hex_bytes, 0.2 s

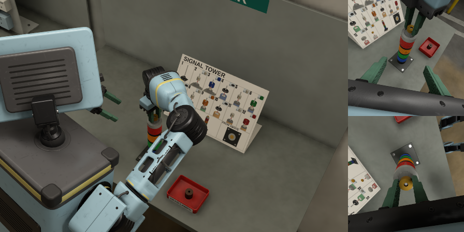R -40 1259 1105, 0 100 0, -71 -1 -71, 27. L -188 1232 1113, 77 64 -4, -5 -1 -100, 80. Base. Camera 1521, 2 75 66, 100 -3 0

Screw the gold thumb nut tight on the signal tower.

8008008007F8802808A3D800800800800800800458800800800
